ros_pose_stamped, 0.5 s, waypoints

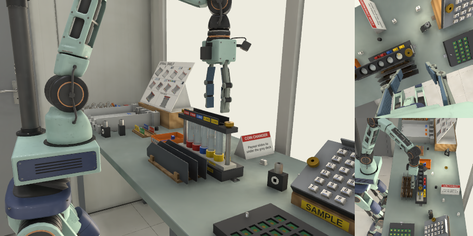R 431 -195 249, 1 0 -100, -5 -100 0, 76. Base. Camera -27 -887 383, 42 88 -21, 90 -43 0
pose: {position: {x: 0.4309, y: -0.1950, z: 0.2487}, orientation: {x: 1.000, y: -0.023, z: 0.003, w: 0.001}}
gripper: {position: 0.0755}
base: {forward: 0.0000, left: 0.0000, turn_left: 0.000}

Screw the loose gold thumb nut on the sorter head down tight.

pose: {position: {x: 0.3711, y: -0.1999, z: 0.2707}, orientation: {x: 1.000, y: -0.022, z: 0.000, w: -0.001}}
gripper: {position: 0.1378}
base: {forward: -0.0006, left: 0.0000, turn_left: 0.000}
